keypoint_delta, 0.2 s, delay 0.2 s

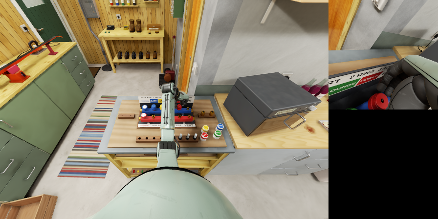R 116 676 632, 0 100 0, 82 0 57, 40, tips 19 25 149, 32 84 150, 8 85 150, -14 52 68. Base. Head 7 49. Camera 1680, 0 75 66, 100 0 0

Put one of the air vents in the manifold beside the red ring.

R518469499496500497504500502t500501500i499504500m500503500r501497511 B500500500 E500500
